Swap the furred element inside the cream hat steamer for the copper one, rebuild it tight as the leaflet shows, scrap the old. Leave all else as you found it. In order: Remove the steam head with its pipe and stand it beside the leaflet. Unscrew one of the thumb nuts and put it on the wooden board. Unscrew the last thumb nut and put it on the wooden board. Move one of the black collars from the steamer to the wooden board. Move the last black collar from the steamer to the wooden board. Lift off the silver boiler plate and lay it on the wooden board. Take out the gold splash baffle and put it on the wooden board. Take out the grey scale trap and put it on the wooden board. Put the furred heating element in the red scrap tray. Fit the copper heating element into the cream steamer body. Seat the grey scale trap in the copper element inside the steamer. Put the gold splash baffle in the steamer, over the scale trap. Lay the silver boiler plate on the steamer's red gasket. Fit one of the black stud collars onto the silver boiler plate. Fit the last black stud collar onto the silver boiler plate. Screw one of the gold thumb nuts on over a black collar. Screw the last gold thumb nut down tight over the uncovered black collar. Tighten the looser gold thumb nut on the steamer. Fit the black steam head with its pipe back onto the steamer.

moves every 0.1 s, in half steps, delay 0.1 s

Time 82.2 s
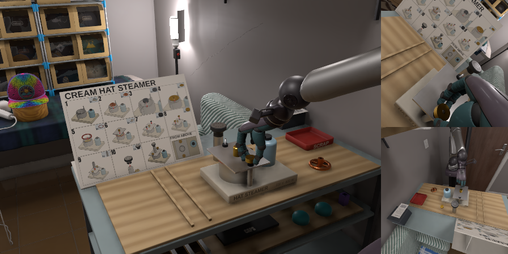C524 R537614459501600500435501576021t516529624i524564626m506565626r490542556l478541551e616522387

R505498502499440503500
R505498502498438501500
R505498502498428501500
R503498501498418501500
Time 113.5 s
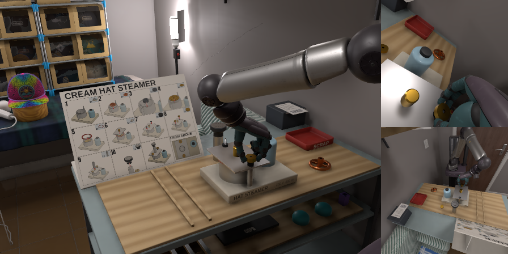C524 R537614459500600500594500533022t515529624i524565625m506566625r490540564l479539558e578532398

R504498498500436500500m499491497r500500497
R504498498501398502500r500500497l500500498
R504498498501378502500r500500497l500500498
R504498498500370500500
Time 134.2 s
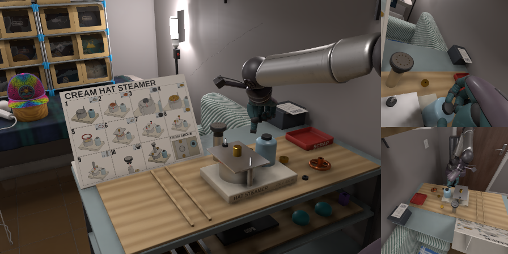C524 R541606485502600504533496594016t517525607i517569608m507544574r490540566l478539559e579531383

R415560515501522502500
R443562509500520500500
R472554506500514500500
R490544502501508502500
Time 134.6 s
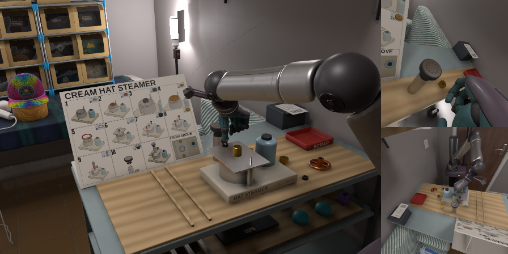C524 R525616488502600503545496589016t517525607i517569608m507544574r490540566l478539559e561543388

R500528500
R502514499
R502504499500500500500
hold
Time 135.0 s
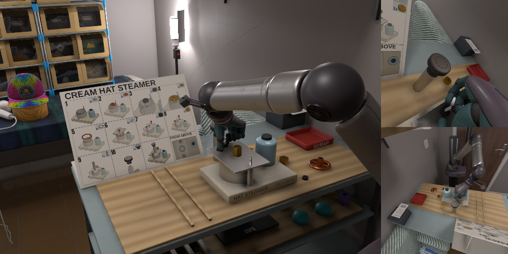C524 R523621489501600503548496588016t516526606i517569608m507544574r490540566l478539559e557546389

Rt501499501
hold
Rt501504500i500495500
R506502499
Ri500495500
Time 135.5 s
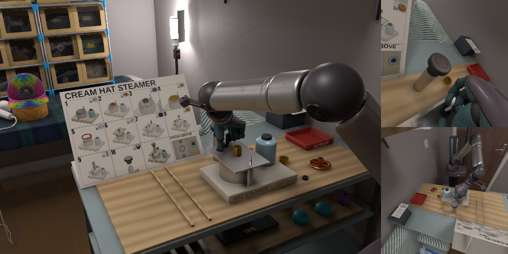C524 R523621489502600503548497588015t516526606i517568608m507544574r490540566l478539559e557546390

Rt501503501i501495501
hold
Rt500499501i500495500
Rt500496500i500497500
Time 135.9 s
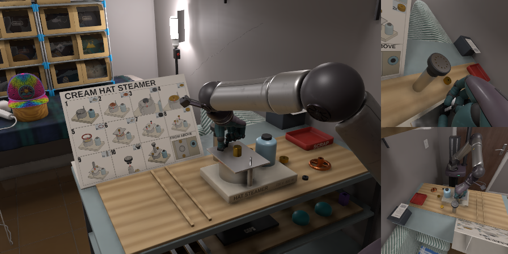C524 R523621489502600503548497588007t517530606i518561608m507544574r490540566l478539559e557546389

Rt500500499i500498499m500500499
Rt501503499i501497498m500500497r500500497l501501498
hold
Rt501504499i501496498m500500497r500500497l501501497
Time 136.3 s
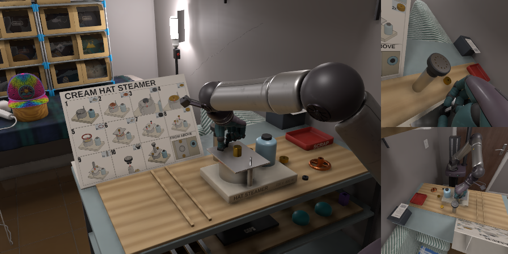C524 R523622489502600503548496587007t517530605i518559607m507544573r490540565l478539559e557546390

Ri500495498m500500497r500500497l501500498
R504498498m500500497l500500498
R504496498t500502499m500500497r500500497l500500498
R504490500m500500497r500500497l500500498
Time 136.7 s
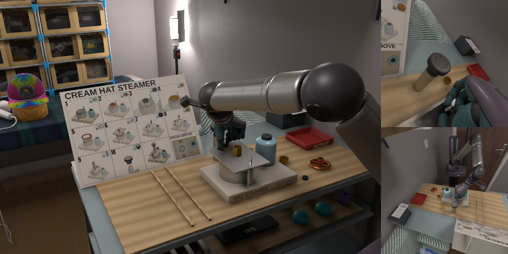C524 R523622489502600503548496588005t518532606i518560607m507544569r490540561l479540556e557546389

R504484500
R504478500m500500497r500501497l500501498
R504476498
R504474498m500500497l500501498
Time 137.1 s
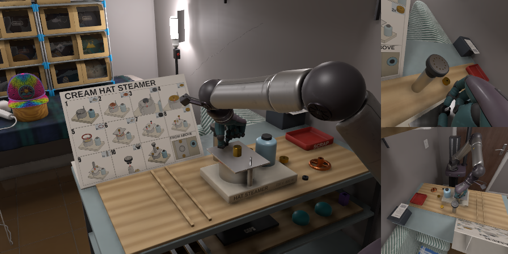C524 R523620489502600503548496588005t518532606i518560608m507544566r490540558l479540554e558545389

R504474498
R504474498m500501498r499501499l500501498
R502476499
R500472500500496500500
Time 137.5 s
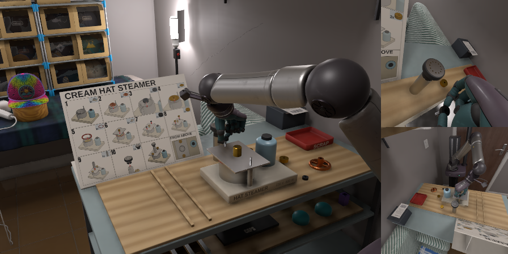C524 R523616489502600503548496588005t518532606i518560608m507544563r490541557l478541552e559544389

R494466501500490500500
R476464504500480500500
R440472508500470500500
R410496513500464500500
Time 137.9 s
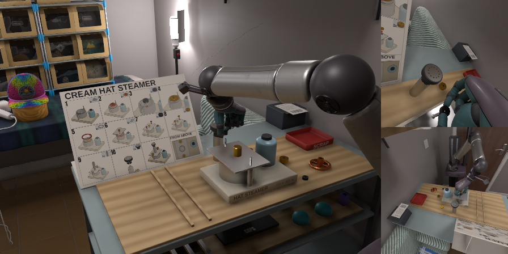C524 R522610489502600503544496590005t518532606i518560608m507545562r490542556l478542551e561543389

R393530513501462502500
R395562514501464502500
R407590512501468502500
R423606509501472502500
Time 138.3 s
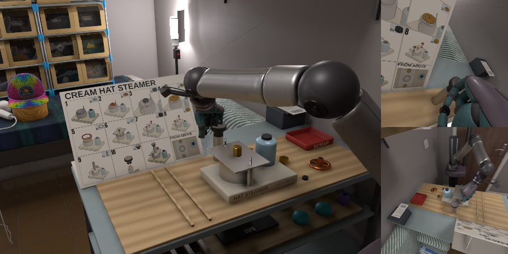C524 R505614491501600503523496597005t518532606i518560608m507545562r490542556l478542551e557547394

R444618507501474502500
R463614505499478503500
R482600503501482502500
R492578501501488502500
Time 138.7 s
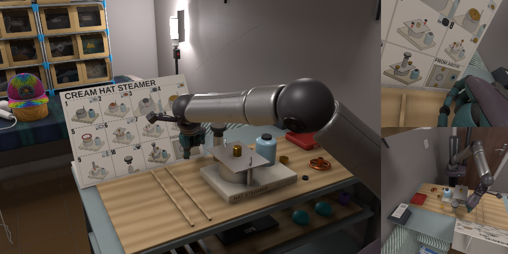C524 R494633493501600503508497600005t518532606i518560608m507545562r490542556l478542551e550556399

R497558499
R502538499
Rt498502498r500501499
hold
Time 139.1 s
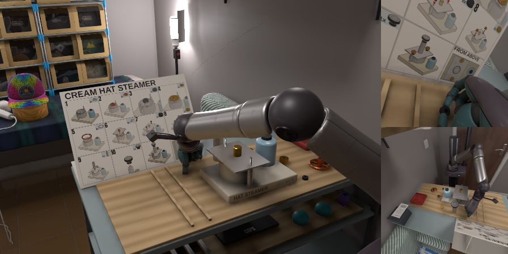C524 R492644493500600504502496600005t518532606i518560608m507545562r490542556l478542551e547560400

hold
Rt499502499i501496499
Rt500501500i500498500
Rt500499500i500501500
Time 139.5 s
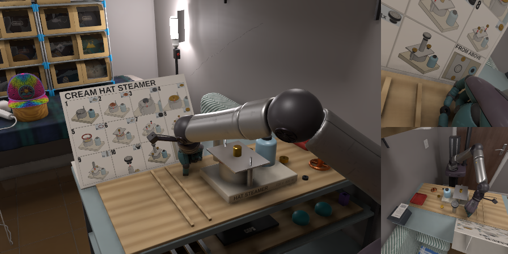C524 R492645493500600504503496600005t517532606i518560608m507545562r490543555l478542550e547560400

Rt500497500i499503500
Rt500494500i499505500
Rt500493501i499507500m500499505r500500503l500500503
Rt500493501i499508500m500498507r500499504l500499503
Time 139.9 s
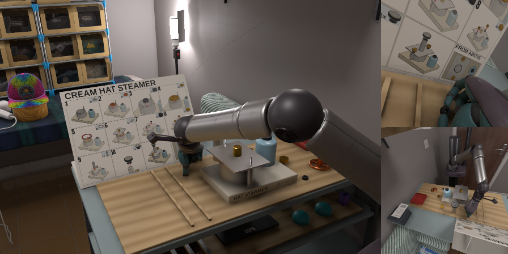C524 R492645493500600504503496600009t517530605i518562607m507545562r490543555l478542550e546560400

Rm500499508r500498507l501498506
R501498497t500496501m499500506r500499504l500499503
R501480497t500498501i500499500m499500505r500499506l501498506
R501458497t500502500i501496499m500500502r500499503l501499503
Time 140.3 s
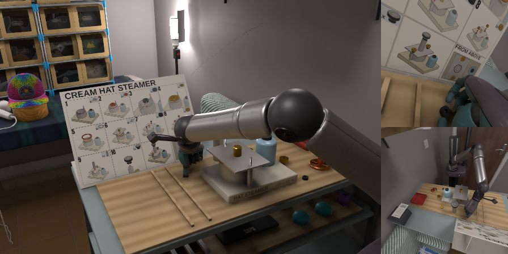C524 R492645494500600504503496600017t517525605i517570607m507543571r490541562l478540556e547560400

R502432499t500505499i501494499m500500497r500500498l501500499
R504418500m500500497r500500497
R503418501t500499500i500500501m500500502r500500502l500500501
R503428501t500498501i499503501r500500502l500500502
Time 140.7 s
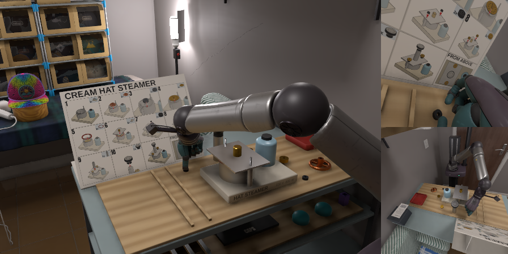C524 R492636493500600504503496600011t517528605i518565606m506543570r490541562l479540556e549557399

R502452499r500500502
Rr500500502l500500501
hold
hold
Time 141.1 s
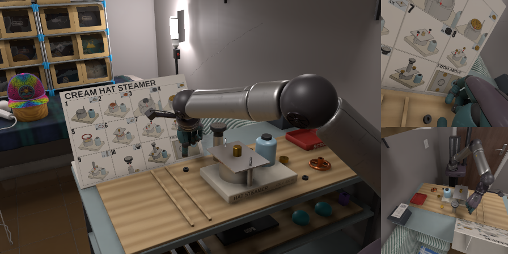C524 R492627493500600504503496600015t517526606i517568608m506543574r490540565l478540558e552553399

hold
Rt500500501i500501502
Rt501495507i499507510m500499508
Rt501485516i500521517m499511531
Rt498470516i504531514m499540547
Rt498471510i505526506m500554541
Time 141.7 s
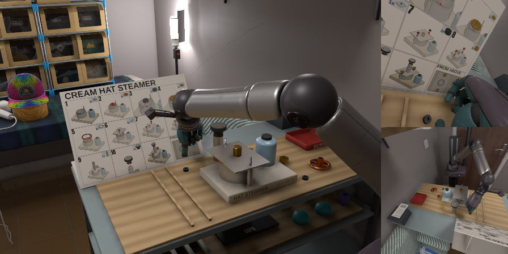C524 R492627493500600504503496600024t518521614i516577619m506543585r490540566l478539559e552553399

Rt500478502i505516500m501547520
Rt499490499i504506499m501523504
Ri503503499m501514499
Rt498497499
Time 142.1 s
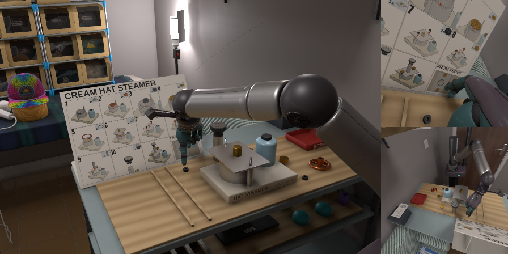C524 R492627493500600504503496600096t517490624i522605624m506598626r490540566l478539559e552553399

Ri501500500
R504494498t500507501i500493501m500494500
R511478495500492500500t500516501i500483501m500487500
R522458491498484501500t500516501i500485501m500487500
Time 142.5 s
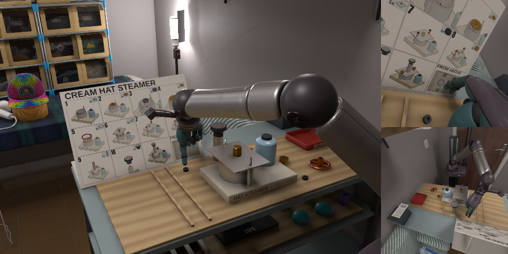C524 R492626493500600504502496600094t515492624i524601625m506602625r490540566l478539559e552553399

R545440478498478501500t500512500i500487500m500488500
R567430469498474501500t500512500i500487500m500488500
R586430457497472499500t500514500i500488500m500488500
R598434449497472499500t500513500i500488500m500488500
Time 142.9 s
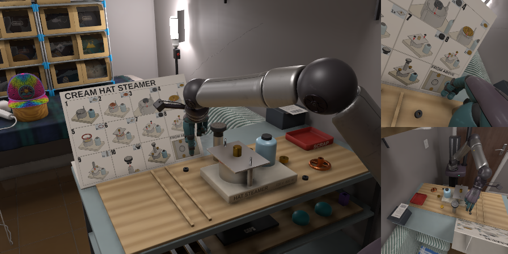C524 R498618490499600503492497600064t515508624i524584625m506587625r490540566l478539559e560544397

R605444446497472499500t500509500i500495500m500489500
R610454446497472499500t500502500i500496500m500495500
R606470448497472499500t500498500i500499500m500499500
R597484452497472499500t500503500i500496500m500499500r500500499
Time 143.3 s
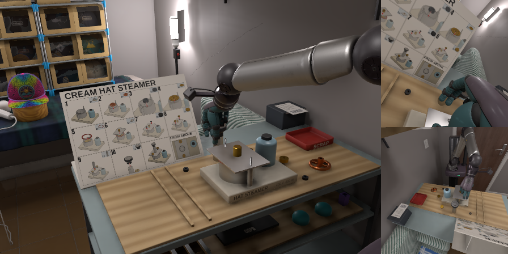C524 R515608481499600502475498597039t515520625i524574625m506574625r490540566l478539559e581530391

R575504461497472499500t500502500i500499500m500498500r500500499
R550518474497476499500t500504500i500498500
R529520487499484498500t499500500i500501500r500500501
Rr500500501
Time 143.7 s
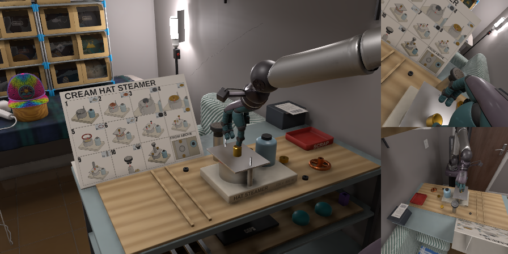C524 R528608474500600501459499591036t515521625i524571625m506573625r490540565l478539559e598524389

R506502498500496500500t500499500
hold
hold
hold
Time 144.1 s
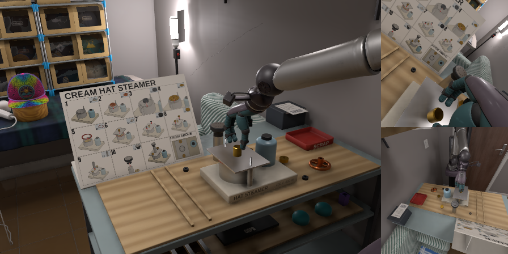C524 R530609474500600500456500590037t515521625i524572625m506572625r490540566l478539559e600524389

R502514499
R504528498
R504538498
R504536498
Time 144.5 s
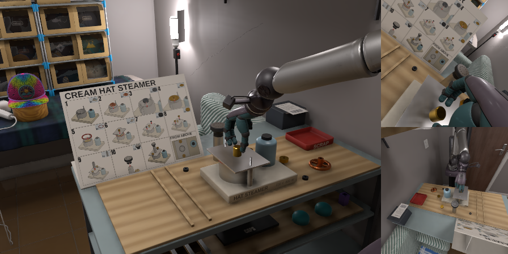C524 R530612474500600500456500590037t515521625i524572625m506572625r490540566l478539559e599524390

R504526498
hold
hold
hold
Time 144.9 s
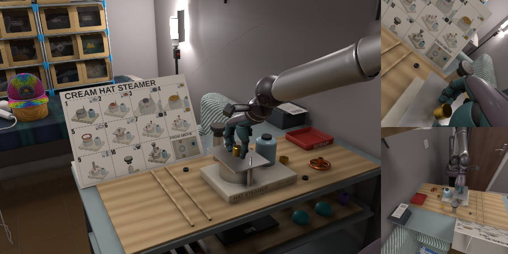C524 R530616474500600500456500590037t515521625i524572625m506572625r490540566l478539559e596524390

R503498501t500506500i500495500m500495500
R503498503
Ri500495500
Rt500505500i500495500m500495500
Rt500505500i500495500
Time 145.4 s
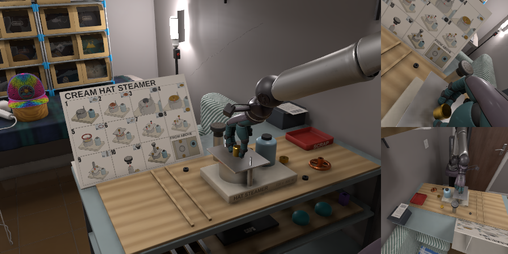C524 R530616474500600500456500590026t515527625i524567625m506568625r490540566l478539559e596525390

Rt500505500i500495500m500495500
Rt500500499i500495500m500495500
Ri500499500m500495500
Rt500507498i499497499m500499499r500500499
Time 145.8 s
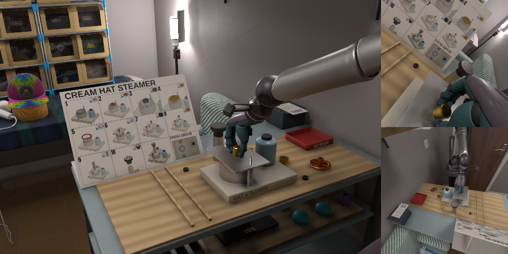C524 R530616474500600500456500590020t515528625i524563626m506563626r490540566l478539559e596525390

Rt501514497i499496498m500498498r500500497l501500498
Rt501517496i499494498m500497498
Rt501515496m500495498r500500497l501501497
Rt501513497i499493498r500500497
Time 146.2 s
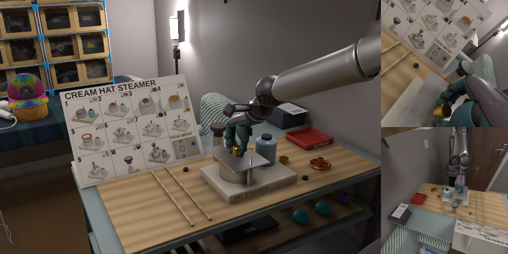C524 R530616474500600500456500590018t515530624i524563625m506563625r490540564l479539557e596525390

Rr500500497l500500498
R502494499m499494498r500500497l500500498
R502490499t502514496r500500497l500500498
R502484499i498492498l500501498
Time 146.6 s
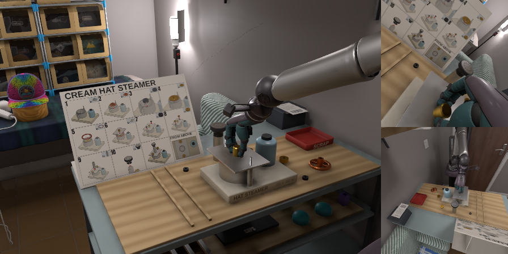C524 R530616474500600500456500590018t515530624i524563625m506563625r490540560l479540555e596525390

R504478498r500501497l500501498
R504476500m500494497l500501498
R504472500
R503472501
